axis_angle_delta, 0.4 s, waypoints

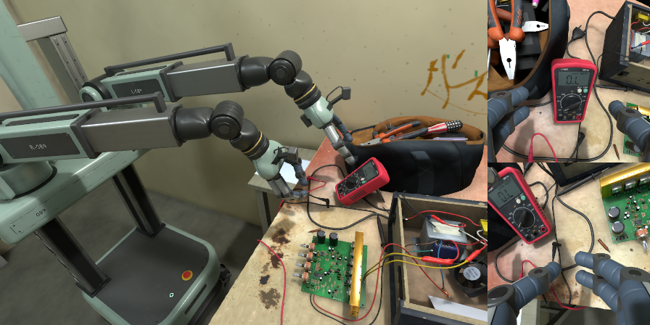R 720 143 853, 46 31 -83, 8 -95 -31, 15, tips 0 -17 145, 12 15 146, -12 15 146. L 791 267 899, 55 10 -83, 36 -92 13, 88, tips 0 53 145, 12 -52 147, -12 -52 147. Camera 933 -313 1288, -52 64 -56, 83 53 -17

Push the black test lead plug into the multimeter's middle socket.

right position: 1.0 3.8 -2.7; rotation: -0.23 0.77 -0.60 9.9; gripper: 1.8; thumb: 0.0 -0.1 0.1; index: 0.0 0.2 0.0; middle: 0.0 0.2 0.0
left position: 0.9 -0.3 -0.9; rotation: -0.38 -0.75 0.54 1.6; thumb: 0.0 0.0 0.0; index: 0.0 0.0 0.0; middle: 0.0 0.0 0.0
